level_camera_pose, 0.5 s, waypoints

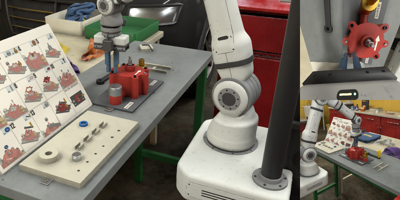R -124 473 1211, -1 100 0, 97 1 -26, 16. Camera 558, 1 44 90, 100 -1 0
R469618553499600500597501474016

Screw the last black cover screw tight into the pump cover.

R469618553499600499563501578016
